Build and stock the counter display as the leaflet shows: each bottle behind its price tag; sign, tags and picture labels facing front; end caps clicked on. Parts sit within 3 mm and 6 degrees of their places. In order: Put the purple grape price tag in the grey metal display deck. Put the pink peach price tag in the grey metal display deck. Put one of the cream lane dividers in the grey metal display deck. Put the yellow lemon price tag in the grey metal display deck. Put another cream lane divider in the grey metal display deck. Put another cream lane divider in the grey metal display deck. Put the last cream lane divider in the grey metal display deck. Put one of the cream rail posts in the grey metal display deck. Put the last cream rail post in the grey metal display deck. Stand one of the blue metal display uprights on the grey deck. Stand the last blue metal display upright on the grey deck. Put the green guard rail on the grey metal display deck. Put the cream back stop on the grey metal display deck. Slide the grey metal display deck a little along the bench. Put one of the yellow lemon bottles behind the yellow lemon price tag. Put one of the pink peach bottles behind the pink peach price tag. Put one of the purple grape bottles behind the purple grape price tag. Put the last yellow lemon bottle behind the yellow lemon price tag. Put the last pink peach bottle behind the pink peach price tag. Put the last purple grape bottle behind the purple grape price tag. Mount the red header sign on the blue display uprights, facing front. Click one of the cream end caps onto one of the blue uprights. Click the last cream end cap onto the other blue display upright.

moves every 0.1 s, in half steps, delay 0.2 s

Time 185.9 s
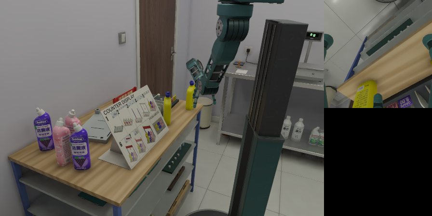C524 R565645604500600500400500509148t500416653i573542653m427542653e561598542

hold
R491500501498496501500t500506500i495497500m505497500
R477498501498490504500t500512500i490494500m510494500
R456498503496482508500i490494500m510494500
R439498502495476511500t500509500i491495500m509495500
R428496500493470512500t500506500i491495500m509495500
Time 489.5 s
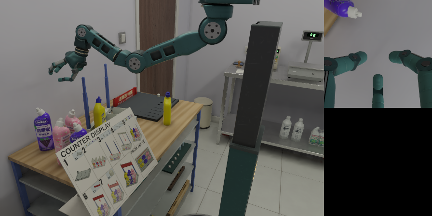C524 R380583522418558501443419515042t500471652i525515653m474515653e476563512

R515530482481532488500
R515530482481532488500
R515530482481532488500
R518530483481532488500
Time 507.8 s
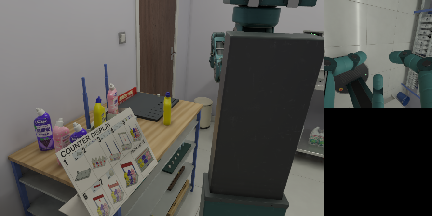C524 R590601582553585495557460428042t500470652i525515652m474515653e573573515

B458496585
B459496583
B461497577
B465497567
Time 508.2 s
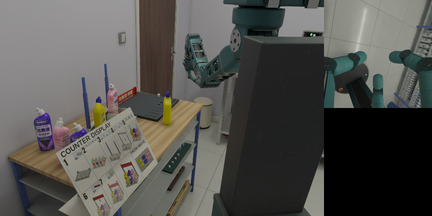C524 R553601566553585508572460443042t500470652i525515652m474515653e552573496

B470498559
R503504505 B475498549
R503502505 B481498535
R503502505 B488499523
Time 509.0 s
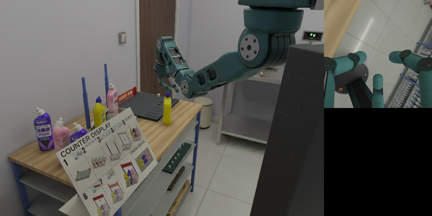C524 R520600538549584521584460462042t500470652i525515652m474515653e534573468

B524500545
R491502501 B529501558
R491502501 B534501568
B538502574
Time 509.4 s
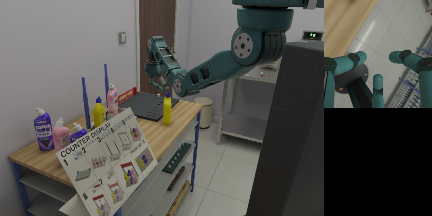C524 R508601540547585524586461468042t500470652i525515652m474515653e527574471

R498500499 B542502580
B542503584
B543503586
B543504586
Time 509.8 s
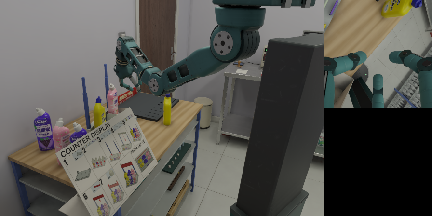C524 R466601536541585534591460488042t500470652i525515652m474515653e504573472

B542503581
B539503574
B534503565
B529502557
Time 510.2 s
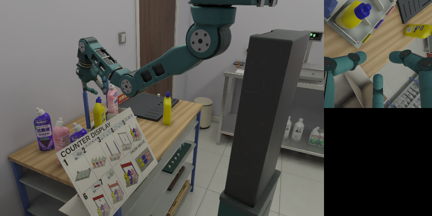C524 R426601522533585542591460509042t500470652i525515652m474515653e477573469

B523502544
R507496500 B517501531
R506498501 B510501518
hold
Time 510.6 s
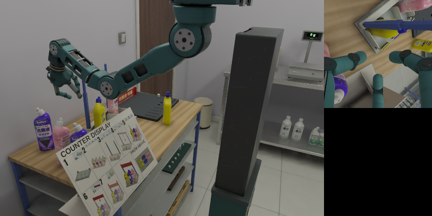C524 R402601508526585547589460523042t500470652i525515652m474515653e459573462

R505498504
hold
R503498501
hold
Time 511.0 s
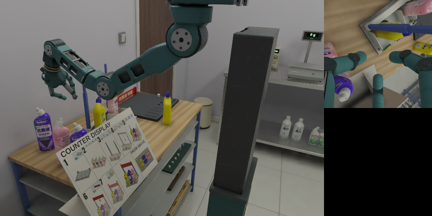C524 R399601506525585547588460525042t500470652i525515652m474515653e456573461

hold
hold
hold
hold
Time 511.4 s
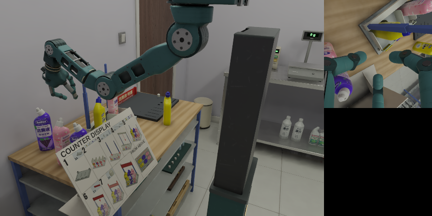C524 R400601507525585547588460525042t500470652i525515652m474515653e456573461

R506504480502502496500 B500500500
R511512456502504492500
R515522428503506486500
R518526410506508482500
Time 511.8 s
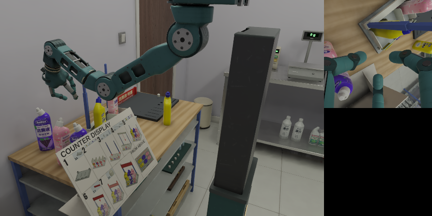C524 R401601504527584548588459523042t500470652i525515652m474515653e456574460

R521536396509510480500
R520540394511510484500
R521546399513508487500
R517546412513506490500
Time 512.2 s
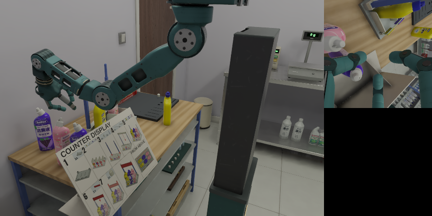C524 R405607486539578549584448516042t500470652i525515652m474515653e456578450

R516544441510504494500
R514538468507504496500
R510524489503502498500
hold
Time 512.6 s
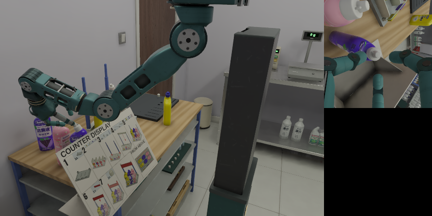C524 R408616470545571554581442508042t500470652i525515652m474515653e459583438

hold
R498500501500500500500
hold
hold
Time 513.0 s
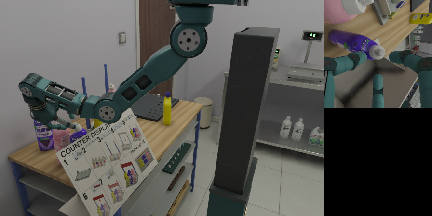C524 R409618470546570555580441507042t500470652i525515652m474515653e460585437

R511516514500504500500
R522532529500508500500
R527538533500508500500
R521532527
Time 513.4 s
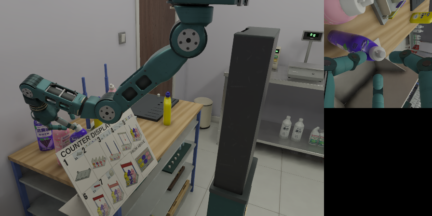C524 R410620471547570554581441505042t500470652i525515652m474515653e461585437

R514520515
hold
hold
Rt500502500i498499500m503499500
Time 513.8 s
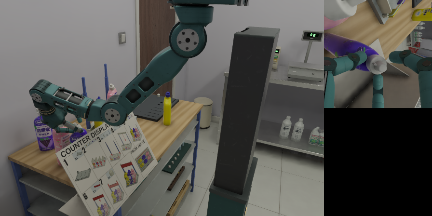C524 R414626476549570553581441503042t500470652i525515652m474515653e464589440

Rt500504500i496498500m504497500
hold
Rt500504500i496498500m504497500
Rt500504500i496498500m505497500
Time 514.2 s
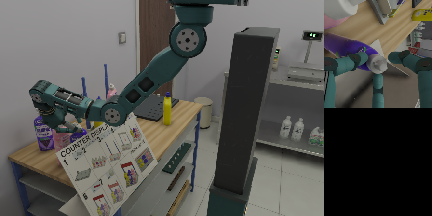C524 R414626475549570553581441503037t500473652i523513652m477513653e465589440

Rt500504500i496498500
Rt500499500i496498500m505497500
Rt500505498i493496497m507496497
Rt500518492i478487487m522487487
Rt500529484i467481475m533481474
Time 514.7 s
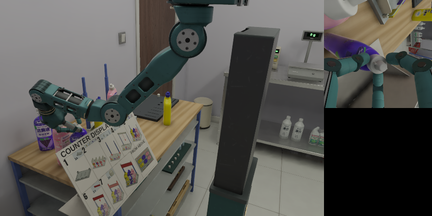C524 R414626475549570553581441503029t500475652i520511653m482511653e465589440

Rt500531482i464479472m535479471
Ri465480473
Ri466480474m534480473
hold
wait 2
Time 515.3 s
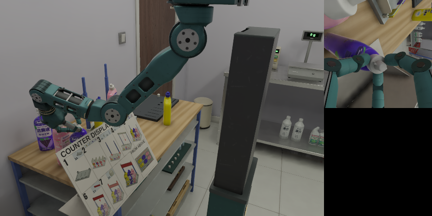C524 R414626476549570553581441503025t500477651i518510651m484509651e465589440

R500498500
R500488500
R500474500
R498462501
R500460500
R502470499
hold
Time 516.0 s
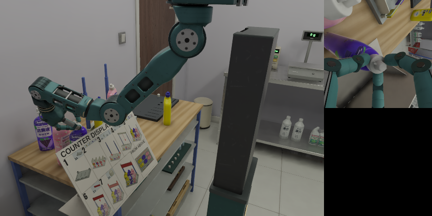C524 R414623476549570553581441504025t500477652i518510651m484509651e464588440

Ri467479474m533480473
Ri467479474m533480473
R499496498i467479474m533480473
Ri467479474m533480473
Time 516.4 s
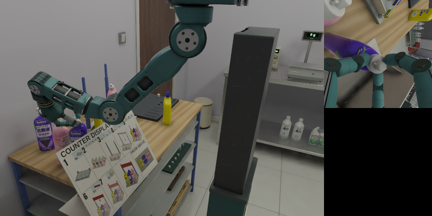C524 R414619476549570553581441504025t500477652i518510651m484509651e463587440

R503494501i467479474m533480473
R509488518i467479474m533480473
R517478539500502500500i467479474m533480473
R525468564i467479474m533480473
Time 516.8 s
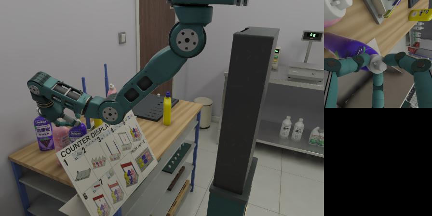C524 R414619476549570553581441503025t500477652i518510651m484509651e463587440

R532460581501502502500i467479474m533479473
R539452591501504502500i467479474m533479473
R542448596503504501500i467479474m533479473
R544448597507504500500i467478474m533479473
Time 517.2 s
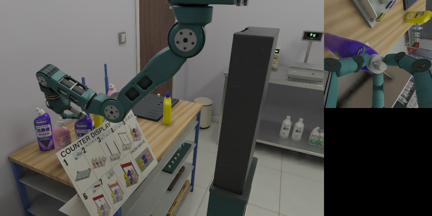C524 R418614487549570552581441503025t500477652i518510651m484509651e465588446

R546452596509504499500i468478474m533479473
R551458593510504497500i468478474m533479473
R555464595510502494500i468478474m532479473
R556472597507494496500i468478474m532479473
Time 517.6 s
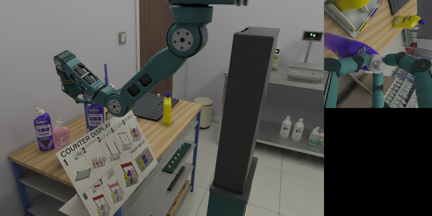C524 R428604507550569553581442498025t500477652i518510651m484509651e467587456

R551478600499486498500i468478474m533479473
R539484596495476499500i468478474m532479473
R525488588493468500500i468478474m532479473
R514492569495462499500i468478474m532479473
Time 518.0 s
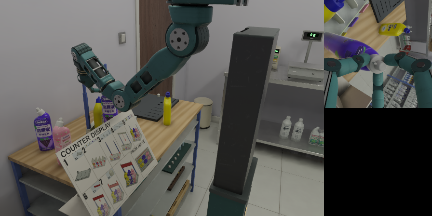C524 R437599525551565556580440498025t500477652i518510651m484509651e471586466

R508494556496460498500i468478474m532479473
R504494545500458496500i468478474m532479473
R502494538500460496500i468478474m532479473
R504496533501460497500i468477474m532479473
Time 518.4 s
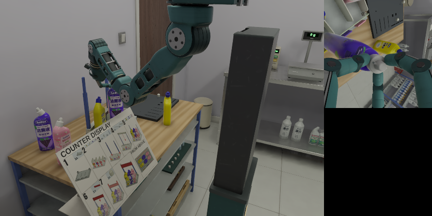C524 R442598544536568564576439522025t500477652i518510651m484509651e476585475

R504496533500460500500i468477474m532479473
R502496531500460500500i468477474m532479473
R500496531500460500500i468477474m532478473
R498498527500460500500i468477474m532478473
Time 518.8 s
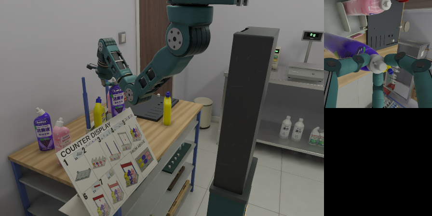C524 R442598551520568571567438540025t500477652i518510651m484509651e481586479

R497498525499460503500i468477474m532478473
R494500525499460503500i469477474m532478473
R493502523499460503500i469477475m532478474
R492504521498460501500i469477475m532478474
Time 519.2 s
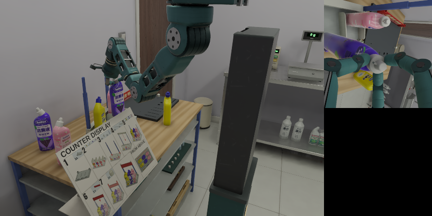C524 R441598558496568573551439560025t500477652i518510651m484509651e485585483

R492504519498460501500i469477475m532478474
R490504515498462501500t500531482i469477475m532478474
R491504512498464501500i469477475m532478474
R491502508500472500500i469477475m531478474
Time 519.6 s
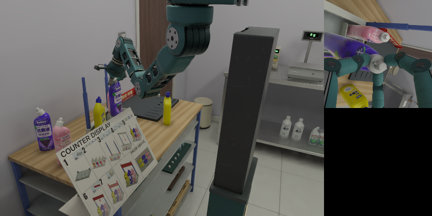C524 R439600563475569568533440573025t500477652i518510651m484509651e489583489

R496502505500480500500i469477475m531478474
Ri469477475m531478474
R499496498500496500500i469477474m531478474
R501496497i469477474m531478474
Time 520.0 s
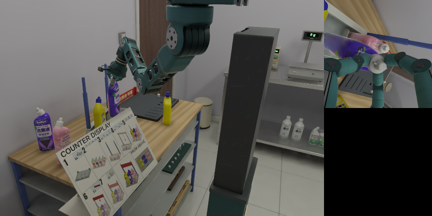C524 R436602565462570560517441579025t500477652i518510651m484509651e490580492

Rt500531481i469477474m531478474
Ri469477474m531478474
Ri469477475m531478474
R503494498i469477474m531478474
